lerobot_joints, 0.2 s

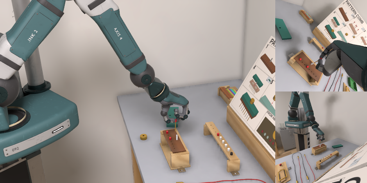R joints -66 35 119 -12 0, 260 488 128, 0 0 -100, 40 92 0, 0, tips 18 36 106, 19 55 107, 6 45 65. Torso joints 751. Base. Camera 1064 -379 837, -67 59 -44, 68 73 -6
{"j1.pos": -66.0, "j2.pos": 35.4, "j3.pos": 119.2, "j4.pos": -11.8, "j5.pos": -0.3, "grip.pos": 0, "thumb_x.pos": 17.7, "thumb_y.pos": 35.8, "thumb_z.pos": 105.9, "index_x.pos": 18.8, "index_y.pos": 54.7, "index_z.pos": 107.2, "middle_x.pos": 6.4, "middle_y.pos": 44.5, "middle_z.pos": 65.1, "t1.pos": 750.8, "forward.pos": 0.0, "left.pos": 0.0, "turn_left.pos": 0.0}

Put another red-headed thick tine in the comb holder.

{"j1.pos": -65.9, "j2.pos": 33.7, "j3.pos": 122.9, "j4.pos": -13.7, "j5.pos": 0.3, "grip.pos": 0, "thumb_x.pos": 17.9, "thumb_y.pos": 38.7, "thumb_z.pos": 104.6, "index_x.pos": 19.1, "index_y.pos": 52.1, "index_z.pos": 105.9, "middle_x.pos": 6.3, "middle_y.pos": 44.1, "middle_z.pos": 65.5, "t1.pos": 750.8, "forward.pos": -0.2, "left.pos": 0.0, "turn_left.pos": 0.0}
